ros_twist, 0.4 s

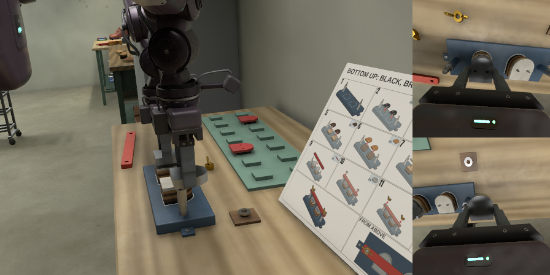R 378 -255 123, 0 0 -100, -8 -100 0, 53. L 386 -30 81, 0 0 -100, -8 -100 0, 53. Base. Camera 236 -891 398, 26 91 -31, 95 -30 -7

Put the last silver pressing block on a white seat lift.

right_twist: {linear: {x: 0.000, y: 0.000, z: 0.000}, angular: {x: 0.00, y: 0.00, z: 0.00}}
right_gripper: {position: 0.044}
left_twist: {linear: {x: 0.000, y: -0.002, z: -0.017}, angular: {x: 0.00, y: 0.00, z: 0.00}}
left_gripper: {position: 0.064}
cmd_vel: {linear: {x: 0.000, y: 0.000}, angular: {z: 0.000}}
